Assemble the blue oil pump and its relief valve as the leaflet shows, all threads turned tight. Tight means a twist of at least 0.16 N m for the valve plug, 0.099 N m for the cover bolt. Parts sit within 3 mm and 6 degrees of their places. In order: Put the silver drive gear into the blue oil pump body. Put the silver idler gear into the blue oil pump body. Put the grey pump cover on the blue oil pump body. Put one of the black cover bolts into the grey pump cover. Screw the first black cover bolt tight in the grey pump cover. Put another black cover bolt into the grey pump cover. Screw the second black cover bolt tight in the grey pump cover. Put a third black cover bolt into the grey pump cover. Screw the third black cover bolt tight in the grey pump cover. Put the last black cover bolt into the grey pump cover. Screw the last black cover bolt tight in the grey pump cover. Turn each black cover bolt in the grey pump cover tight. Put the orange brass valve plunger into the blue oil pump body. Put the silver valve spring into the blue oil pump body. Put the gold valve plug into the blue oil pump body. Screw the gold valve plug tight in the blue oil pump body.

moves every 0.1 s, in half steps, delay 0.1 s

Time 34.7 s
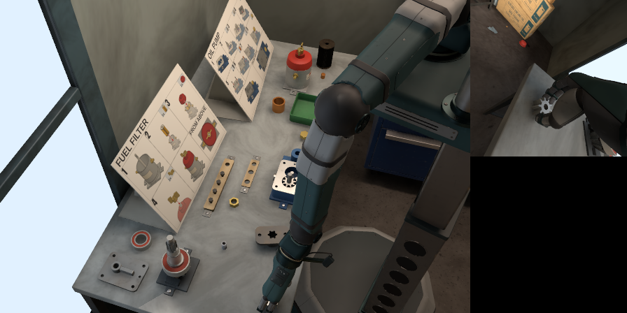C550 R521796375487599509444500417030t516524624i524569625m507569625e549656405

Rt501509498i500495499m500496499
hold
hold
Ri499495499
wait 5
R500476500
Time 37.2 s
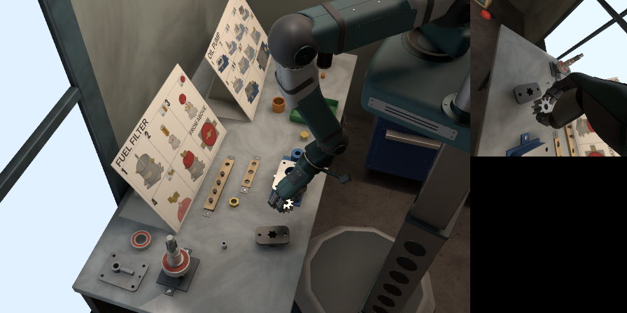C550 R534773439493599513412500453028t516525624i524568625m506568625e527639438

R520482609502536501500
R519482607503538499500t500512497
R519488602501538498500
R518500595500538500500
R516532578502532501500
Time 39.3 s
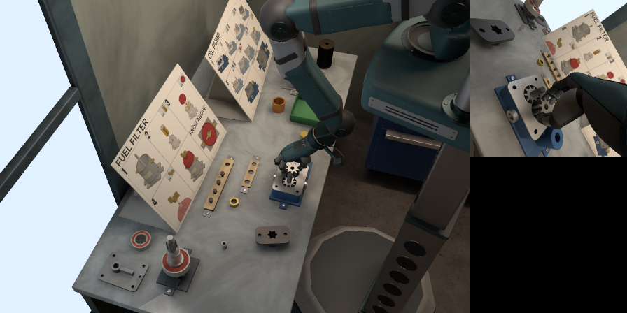C550 R541785472500599516400500495028t515525624i524568625m506568625e526656476

hold
hold
hold
R500500500t500506499i500497499m500497499
Rt499500500i500499500m500499500
Rt500498500i500502500m500502500
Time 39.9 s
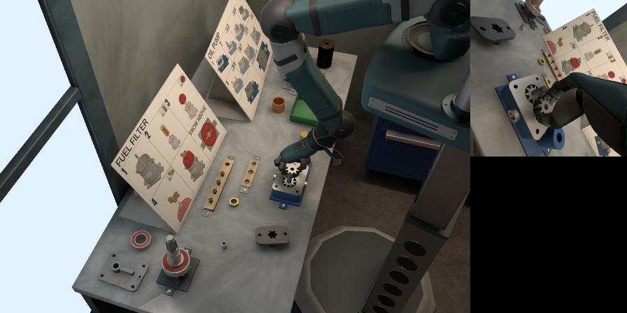C550 R541786472500599516400500495029t515524624i524568625m506569625e527657476

Rt500496500i500504500m500504500
Rt500491500i500511500m500510500
hold
hold
hold
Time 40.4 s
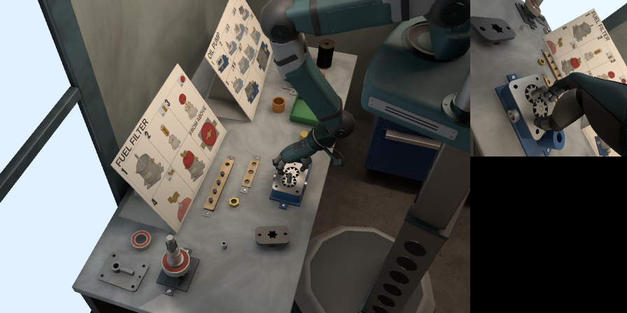C550 R541786472500599516400500495049t515515624i524579625m506579625e527656476

hold
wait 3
R500488500
R500468500
R500454500
R498452499
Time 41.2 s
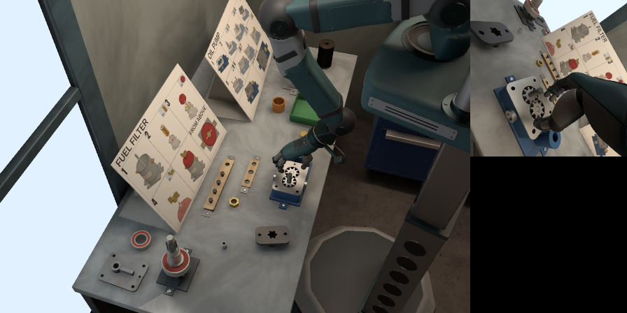C550 R541782472500599516400500495050t515514624i524579625m506579625e526654476

R500466500
R500484500
hold
hold
R483492489498500508500t500494500i500505500m500506500
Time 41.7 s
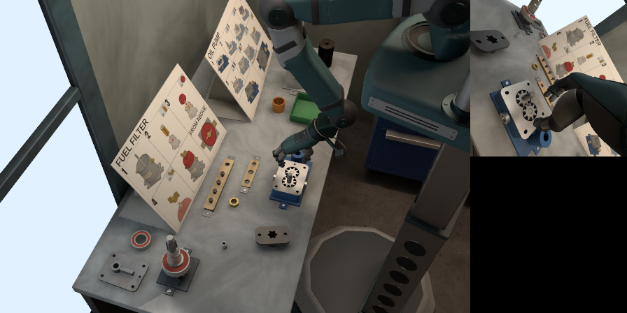C550 R541776472500599516400500495050t515514624i524579625m506579625e525647476

R463484476494498515500t500487500i500513500m500513500
R439476462493496523500
R426472452488496528500m500507500
R417468448484498530500
R416466445483498529500
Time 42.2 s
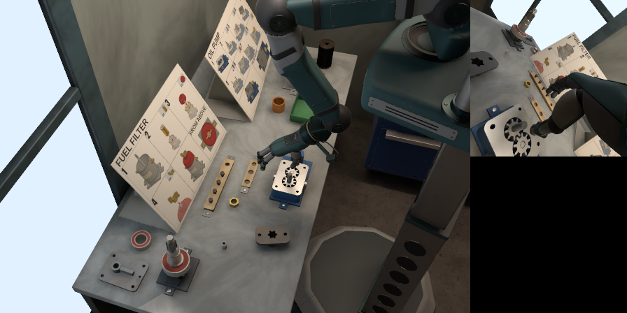C550 R527771464483598509402483493075t515502624i524592625m506592625e524645468

R414466444482498527500
R414468444479500523500
R411468445478500520500
R411468445478500516500
R410466447477500513500
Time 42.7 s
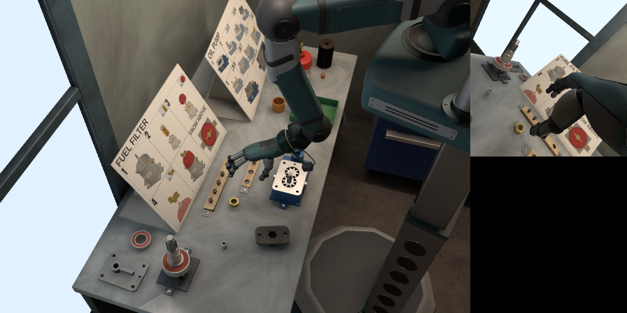C550 R502761448462592490408462499076t515501624i524592625m506592625e524639455

R413468446478502509500
R410468447478502507500
R410468447478502504500
R409468446478502502500
R410468447479502498500
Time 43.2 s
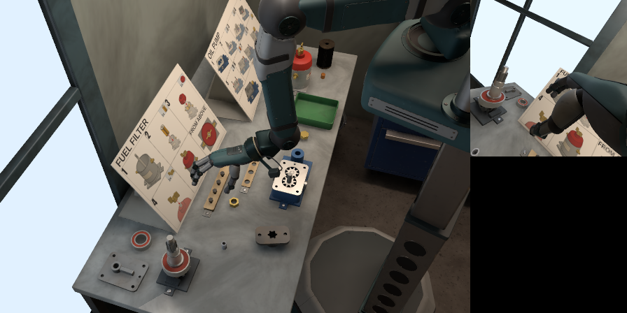C550 R478753433457586474410458509076t515501624i524592625m506592625e525633448

R410466447480504494500
R410468447480504492500
R408468448480504490500
R408468448481506488500
R408466448483506485500
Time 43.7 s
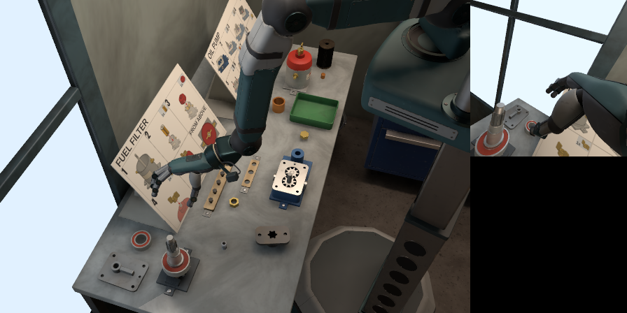C550 R455745419462584460407467519076t515501624i524592625m506592625e526628443

R408466448484506483500
R406466447486508479500
R408468448487508477500
R410470451488510476500
R417472455490510477500
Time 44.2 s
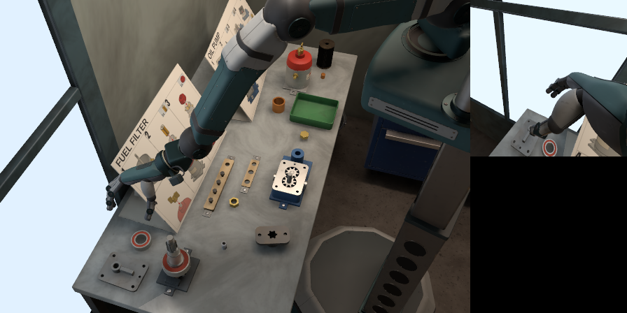C550 R431737404476584451405489528076t515501624i524592625m506592625e527631440

R435478464492508480500
R456486477496506487500
R478494491
hold
hold
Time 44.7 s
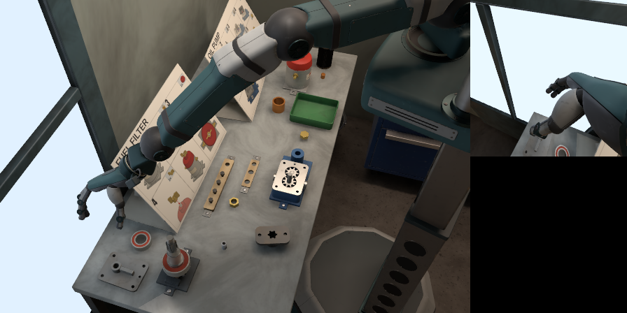C550 R422734398483584449405500533076t515501624i524592625m506592625e527639438

R501500503500500500500
hold
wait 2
R500504500
R500514500e500516500
R500528500e500528500
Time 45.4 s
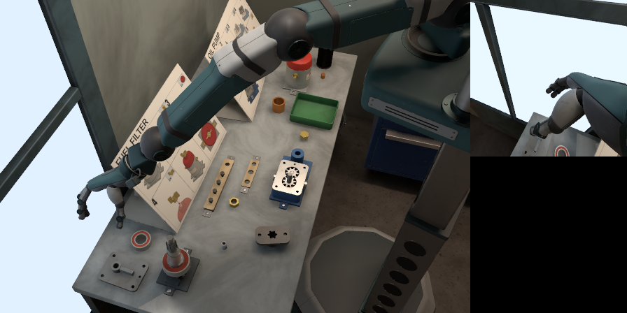C550 R421735398482584449405500533076t515501624i524592625m506592625e527639439

R502540501e500538500
R500546500e500546500
R500550500e500552500
R500552500e500552500
R500548500e500548500
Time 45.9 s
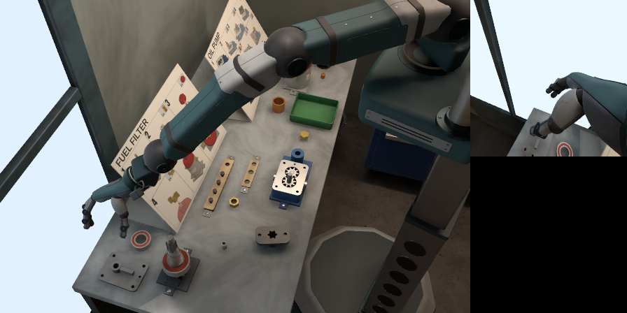C550 R422747398483584449405500533076t515501624i524592625m506592625e527652439

R500546500e500546500
R500546500e500548500
R499544502e500544500
R499546502e500546500
R500546500e500546500
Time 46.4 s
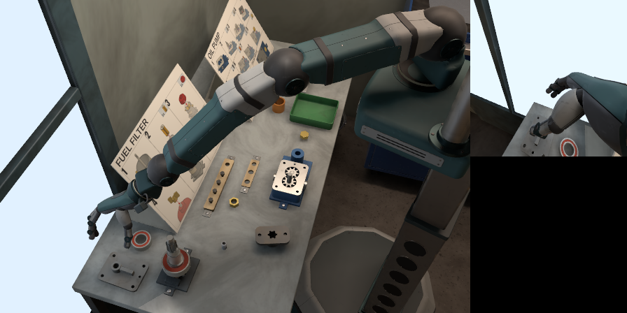C550 R421759398482584449405500533076t515501624i524592625m506592625e527665439

R502546501e498546499
R500544500e500544500
R500544500e500544500
R500546500e500546500
R500548500e500548500
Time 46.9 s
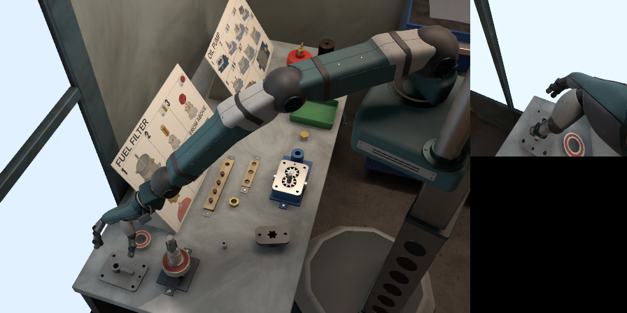C550 R421771398483584449405500533076t515501624i524592625m506592625e527677439

R502548501e500546500
R502546501e500544500
R500542500e500542500
R500538500e497540501
R500528500e497528501
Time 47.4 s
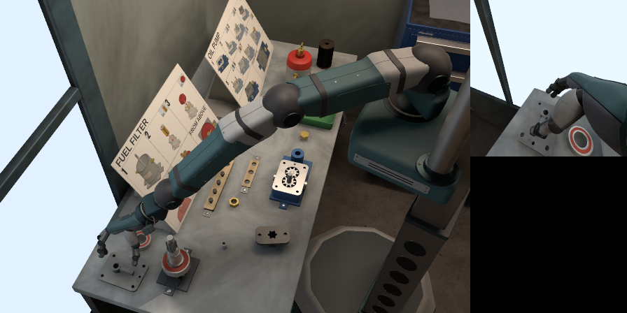C550 R422783398483584449405500533076t515501624i524592625m506592625e527688439

R500518500
hold
hold
hold
hold
hold
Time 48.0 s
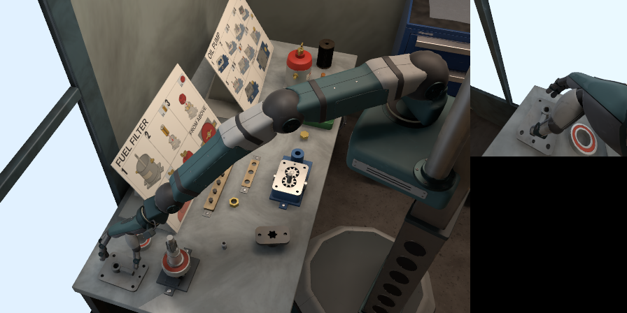C550 R421785398483584449405500533076t515501624i524592625m506592625e527690439

R501516503
R502530505
R502540505
R501540503
R502534501
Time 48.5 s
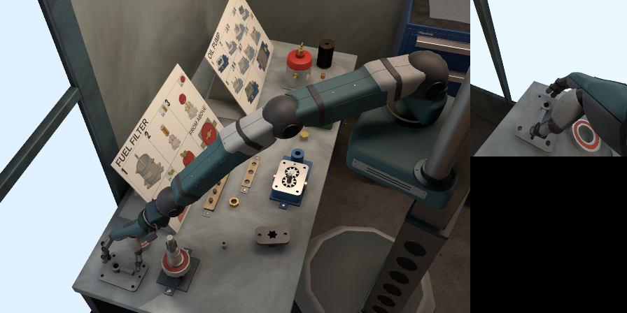C550 R422792399483584449406500533076t515501624i524592625m506592625e527698439

R500524500
R500512500
hold
R499500502
hold
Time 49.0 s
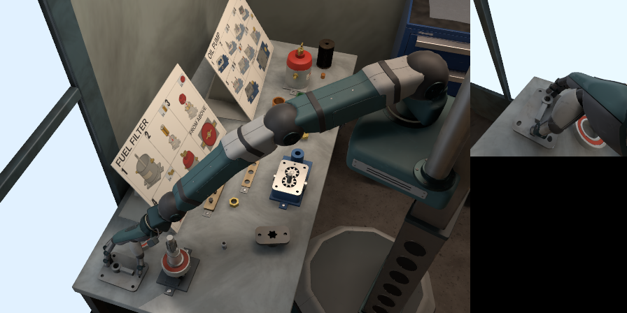C550 R422796399482584449406500533076t515501624i524592625m506592625e528702439

hold
Rt500506500i500495500m500495500
hold
Rt500506500i500495500m500495500
Rt500505500i500495500m500495500
Rt500505500i500495500m500495500
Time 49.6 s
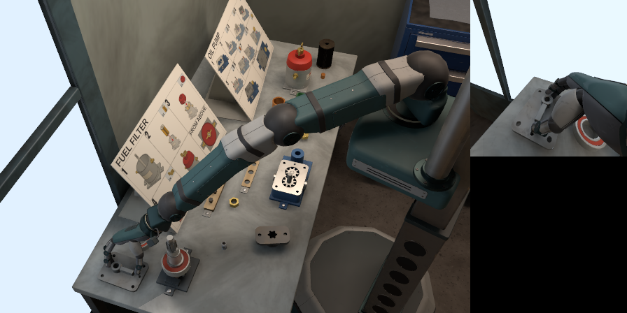C550 R422796399482584449406500533064t515507624i524587625m506587625e528702439

Rt500505500i500501500m501500500
Ri500498500m500498500
Rt501513499i499493500m500493499
Rt501521497i499487499m500488498
Rt501523497i499487499m500487498
Rt501525497i499486499m500486498
Rt501525496
hold
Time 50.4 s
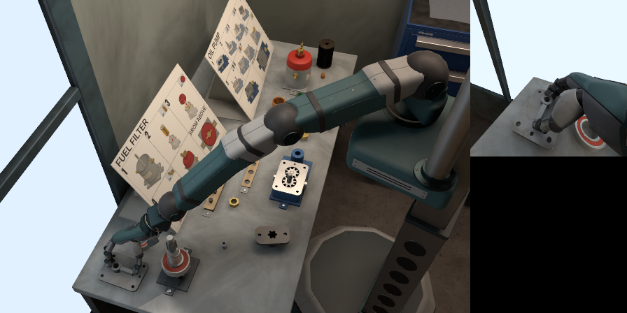C550 R422796399482584449406500533057t516511624i525583625m506584625e528702439

R501502498i498490499
hold
Rt499521496i499489499m500486497
R501502498500500500500
R501492498e500488500
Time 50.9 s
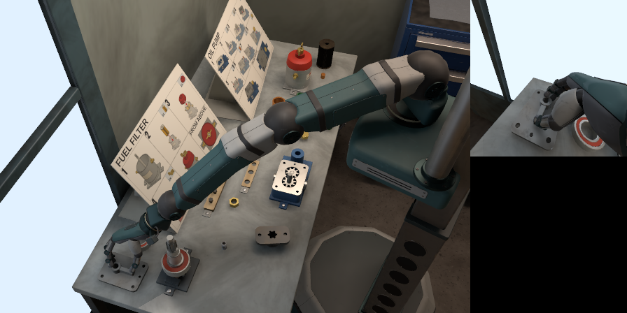C550 R422795399482584449406500533047t518518624i525578625m505582625e528701439

R501478498e500476500
R501460498e500462500
R500444500e500448500
R501434503e497432501
R502448501t501513496i499492498m500490498e498444499
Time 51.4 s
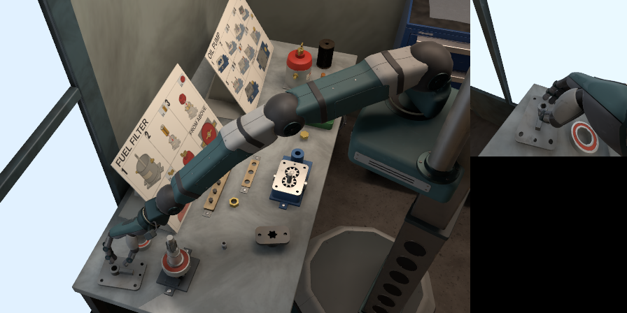C550 R422784399482584449406500533016t517537620i523568624m506569622e528690439

R500504500i499492499e502506501
Rt500507499i499493499m500493500e502528501
R502522501t500505499i500495499m500495500
Rt500505499i500495499m500495500
Rt500505499i500495499m500495499
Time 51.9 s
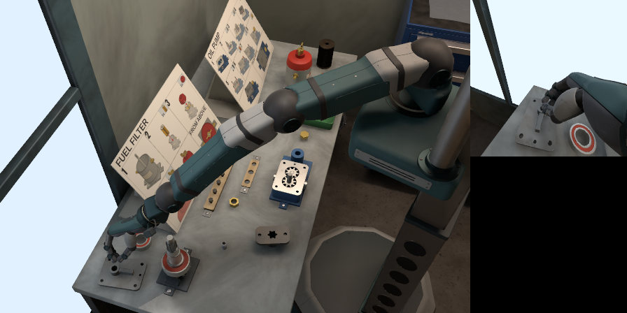C550 R422785399482584449406500533000t517547618i523558623m505558622e528691439

Rt500505499i499495499m500495499
Rt498487506i501505503m501505504
Rt499490506i501502503m501502504
Rt499493505i501500502m501500503
Rt500501501i500495500m500496500
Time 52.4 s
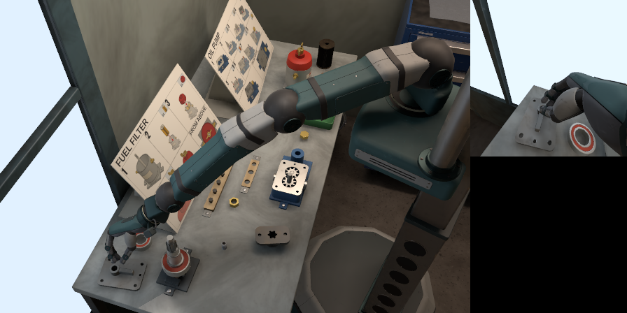C550 R422785399482584449406500533005t515539624i524560626m507558625e528691439

Rt500505500i500494500m500495500
R500498500502498501500t500493500i500505500m500507500
R498488499508494497500t500478500i500516499m500520500
R495478497513488496500t500467500i500524500m500529500
R491470495521482495500t500469500i500528500m500528500
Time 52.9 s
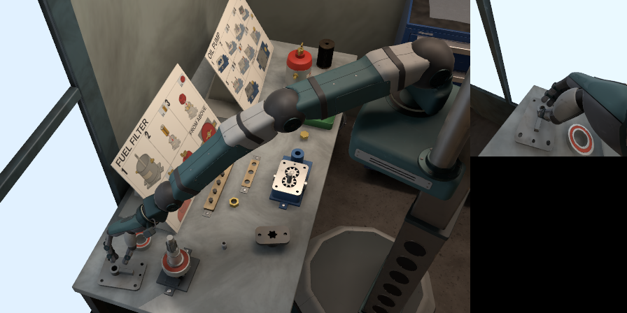C550 R421783399485587453404500529036t515521625i524571625m507574625e528690439

R493470496521480495500i500521500m500518500
R495474497518482496500
R496480498513486496500
hold
hold
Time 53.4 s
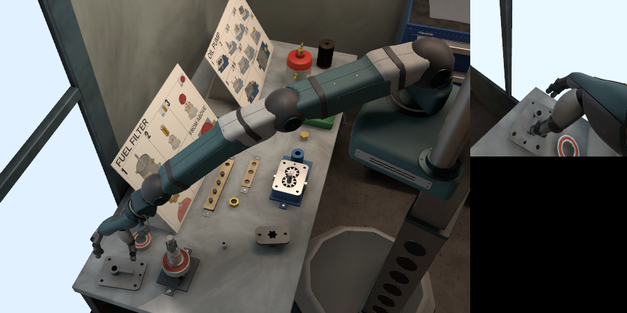C550 R420778398494593464401500516075t515502625i524592625m507592625e528690439

R500500500500500500500
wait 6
R500500500
R500510500e500508500
R500528500e500526500
R500544500e500542500
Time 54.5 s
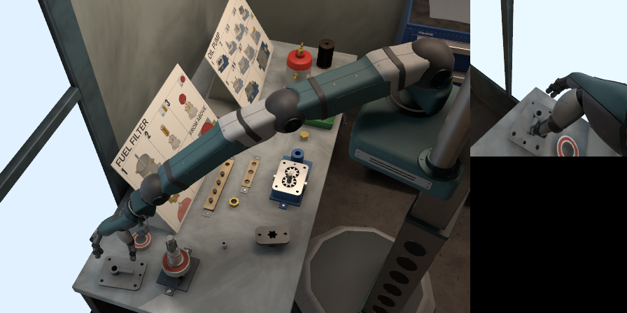C550 R420779398494593464401500516075t515502625i524592625m507592625e528693439

R500552500e500552500
R502552501e500554500
R502546501e500548500
R500530500e498530499
hold
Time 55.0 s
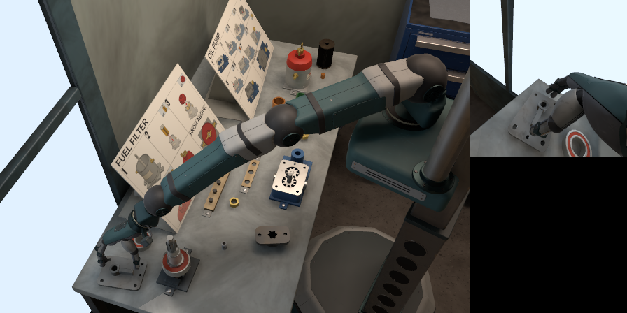C550 R420792398494593464401500516075t515502625i524592625m507592625e528704439

hold
hold
hold
R500502500
R500502500
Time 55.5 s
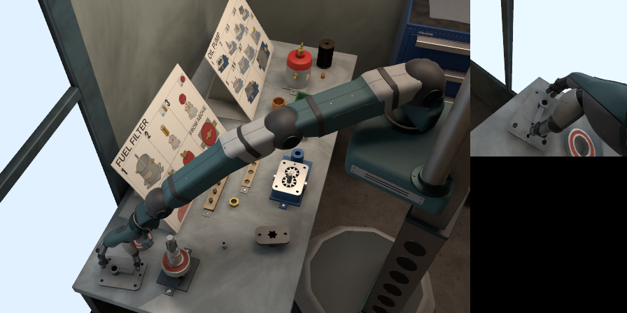C550 R420793398494593464401500516075t515502625i524592625m507592625e528705439

R501508498
R502514496
R503518495
R505516496
hold
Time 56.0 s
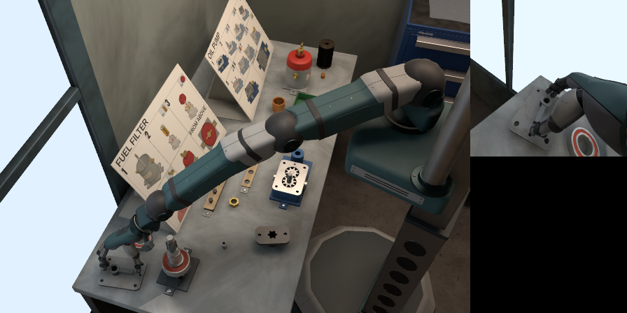C550 R421796397494593464401500516075t515502625i524592625m507592625e528709438

R500502500500500500500
hold
hold
Rt500504500i500495500m500495500
hold
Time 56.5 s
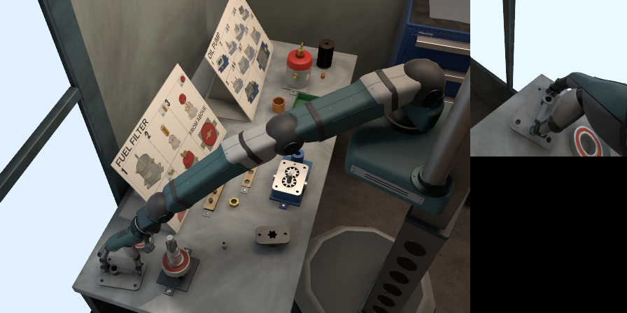C550 R421796397494593464401500516075t515502625i524592625m507592625e529709438

Ri500495500m500495500
Rt500503500i500495500m500495500
Rt500503500i500495500m500495500
Rt500503500i500501500m500500499
Rt500503500m500501500
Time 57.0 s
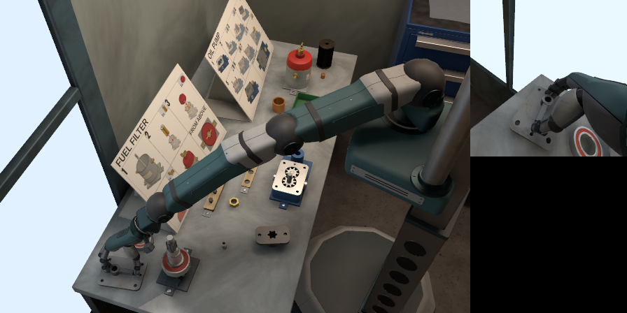C550 R421796397494593464401500516063t515507625i524585625m507585625e529710438

Rt500504500
hold
R500500500t500503500i500498500m500497500
Rt500513499i499493500m500493499
Rt501522498i499489500m500489498
Rt501523497i499489500m500489498
Rt502525496i499488499m500487498
hold
Ri499488499
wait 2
R500494500
R500484500e498480499
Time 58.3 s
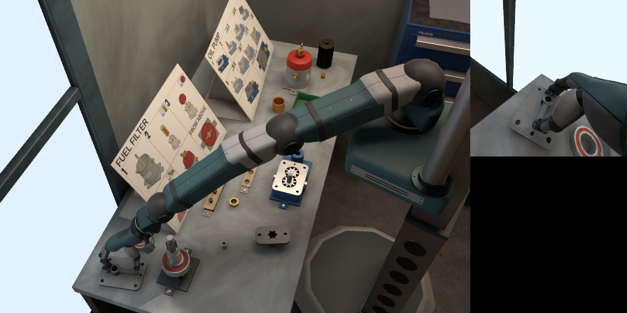C550 R421796397494593464401500516058t515511625i524584626m507585625e529709438

R500470500e498468499
R500454500e498456499
R500446500e500448500
R501442503e497438501
R499440502e497436501
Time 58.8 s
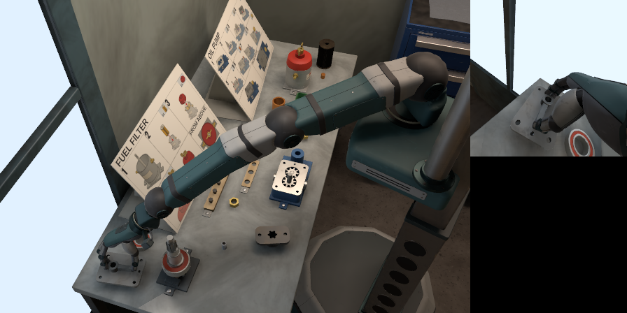C550 R421789397495593464401500516058t515511625i524584626m507585625e528702438

R501448503e498448499
R502452501e500454500
R500450500e500452500
R500452500e500454500
R502456501e500458500
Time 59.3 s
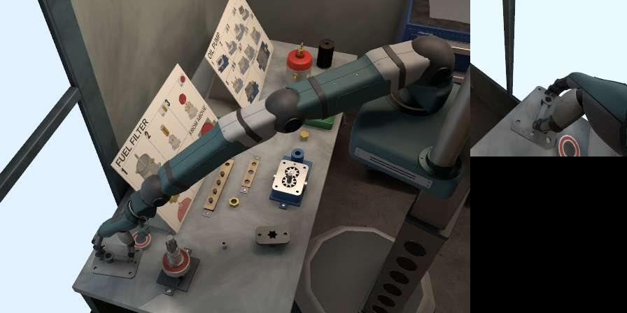C550 R421776397495593464401500516058t515511625i524584626m507585625e528686438

R502450501e500450500
R500446500e500446500
R502452501e500454500
R502456501e500456500
R500456500e500458500
